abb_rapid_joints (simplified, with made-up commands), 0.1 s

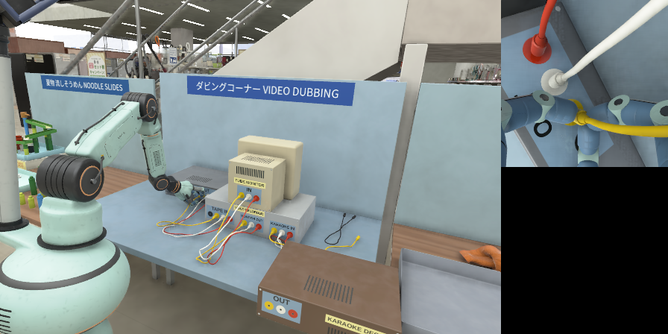R joints -14 53 105 -138 46 34, 634 47 41, 79 -29 -54, -9 82 -57, 7, tips 0 -15 133, 7 6 130, -6 7 131. Torso joints 295. Base. Camera -498 -753 622, 87 41 -29, 43 -90 4
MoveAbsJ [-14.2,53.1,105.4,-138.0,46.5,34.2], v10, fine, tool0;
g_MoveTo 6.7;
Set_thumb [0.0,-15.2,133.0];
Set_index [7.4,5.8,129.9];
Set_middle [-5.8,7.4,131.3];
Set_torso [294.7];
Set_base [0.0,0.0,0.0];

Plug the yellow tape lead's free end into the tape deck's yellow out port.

MoveAbsJ [-14.2,53.2,105.1,-138.2,46.5,34.1], v30, fine, tool0;
g_MoveTo 0.0;
Set_thumb [0.0,-0.2,122.0];
Set_index [-2.6,-3.2,121.9];
Set_middle [2.2,-4.6,121.3];
Set_base [0.2,0.0,0.0];
